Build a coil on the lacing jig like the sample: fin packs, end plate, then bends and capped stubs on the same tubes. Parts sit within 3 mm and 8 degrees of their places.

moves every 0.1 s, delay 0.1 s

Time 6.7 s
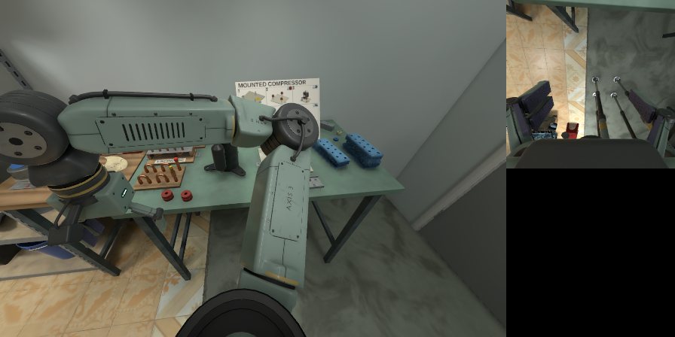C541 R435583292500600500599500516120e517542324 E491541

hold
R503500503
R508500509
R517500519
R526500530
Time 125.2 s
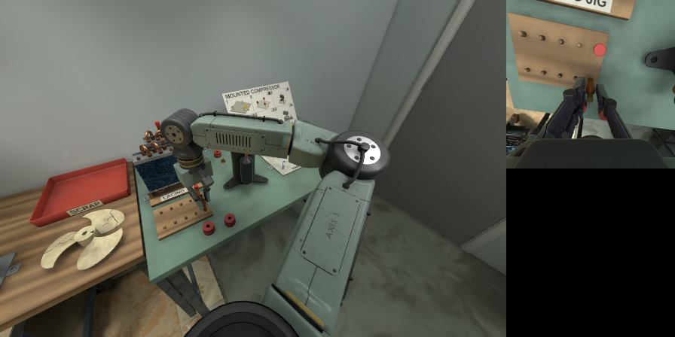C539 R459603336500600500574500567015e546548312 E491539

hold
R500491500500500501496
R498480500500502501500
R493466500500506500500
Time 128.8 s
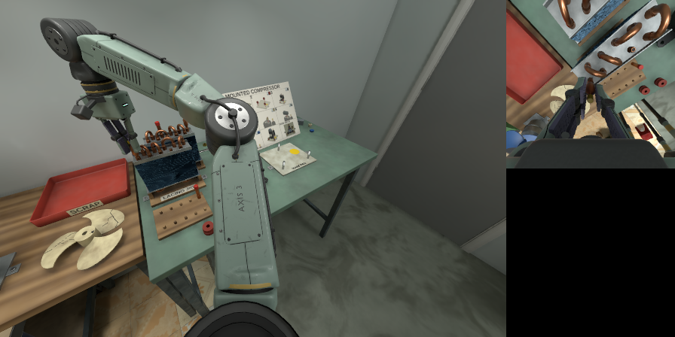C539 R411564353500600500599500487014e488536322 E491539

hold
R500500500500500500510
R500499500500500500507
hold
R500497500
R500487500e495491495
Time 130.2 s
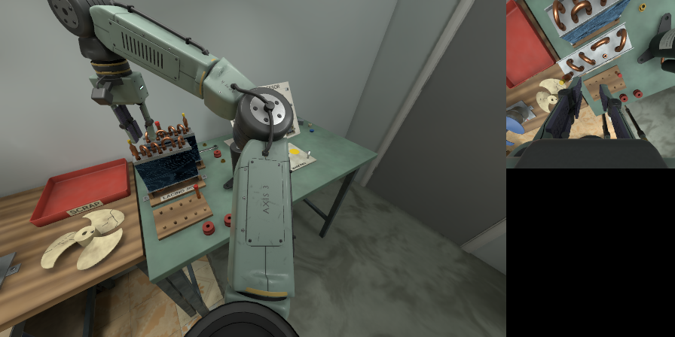C539 R430554352496600507599503514030e511533319 E491539

R544532496496482497500e541524503
R535544497496482497500e536530505
R526552498497483497500e530533505
R516554499498486498500e524524501
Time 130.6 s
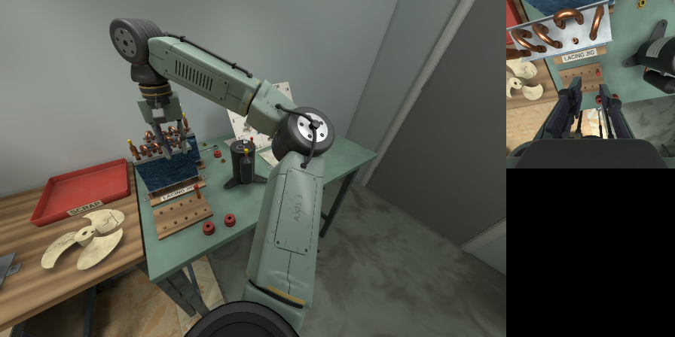C539 R447569350499600501592501539030e527545321 E491539

R509552499499489499500e520516498
R505541499500493500500e514513499
R502528499500496500500e507511501
R501515500
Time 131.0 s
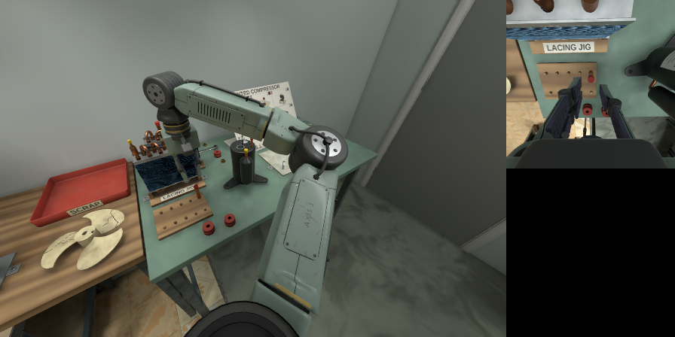C539 R450590350500600501585500552030e533551321 E491539

R500506500
R500502500
hold
hold
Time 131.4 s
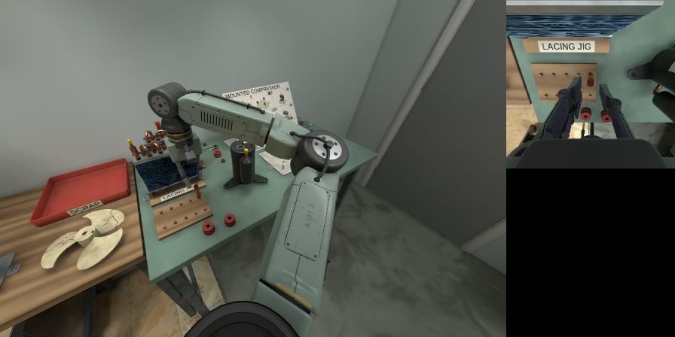C539 R451592350500600500585500553030e534552321 E491539

hold
R499509500
R499518500499499500500
R500520501
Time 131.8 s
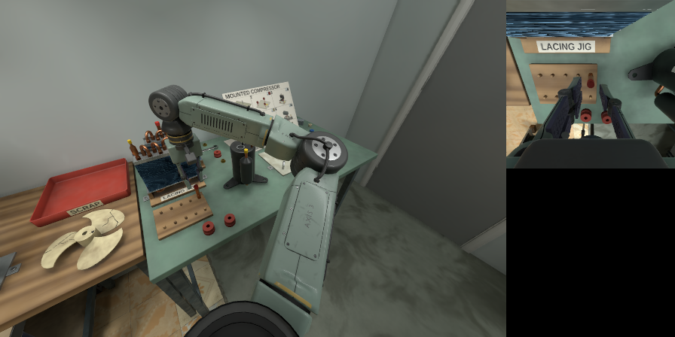C539 R450595350500600500585500553030e534554321 E491539

R500517501500500500480
R500511500
R500506500500500500500
hold
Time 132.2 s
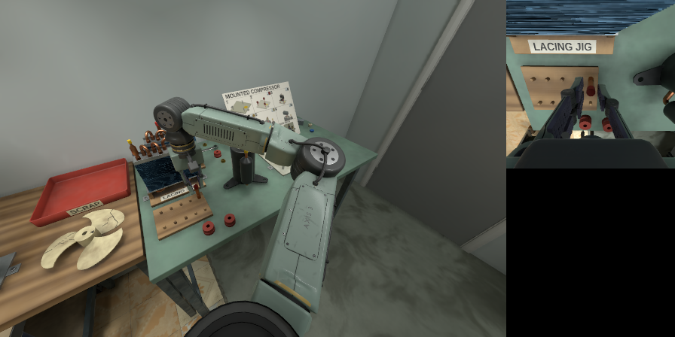C539 R450600350500600500585500553016e534557322 E491539

hold
hold
R500492499e500493498
R500481499500500500497e497488498
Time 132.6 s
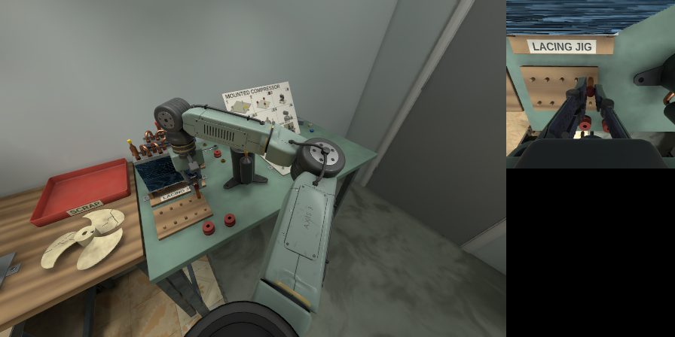C539 R450599350500600499585500553013e534556322 E491539

R500467501500499500500e494482497
R498458501
R497451503500498500500
R495448504500497500500
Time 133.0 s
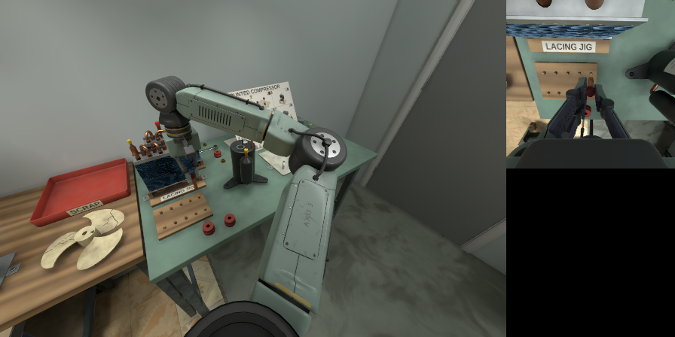C539 R450583350500600499584501555013e531548321 E491539

R491447507501496500500e479474497
R487450511501496500500e473473497
R481458516502495500500
R474466521503495501500
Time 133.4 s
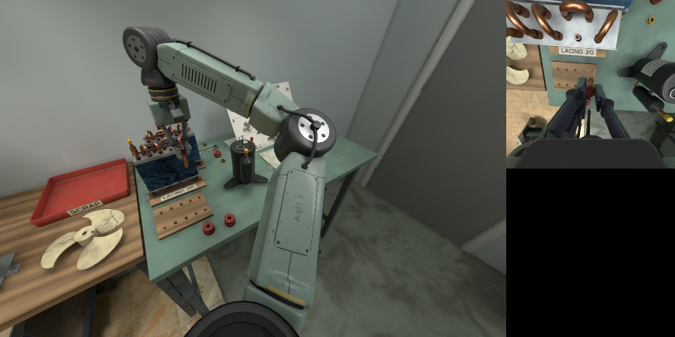C539 R443560356499600501579500561013e520538320 E491539

R469476526503494501500
R468484527503494501500
R475494522500495500500e462495502
R485502513497497498500e472497500
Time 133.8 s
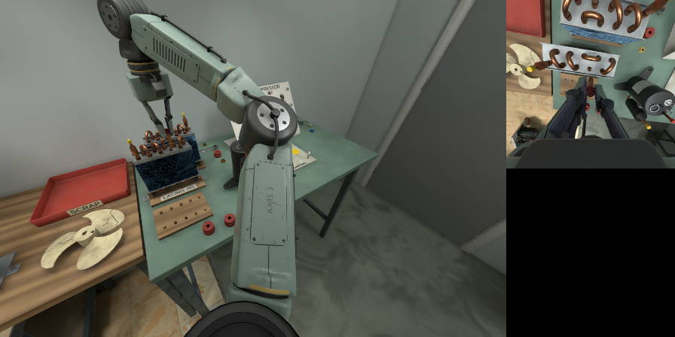C539 R433554365498600502575500566013e502535322 E491539

R494504507498498498500
R498504502
hold
hold
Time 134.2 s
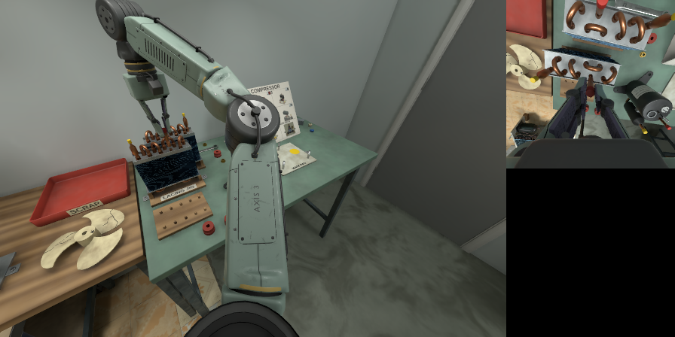C539 R431556366500600500574500567013e498535322 E491539

hold
R500503501499500500500
R500505501
R499506501499500500500
R500505500
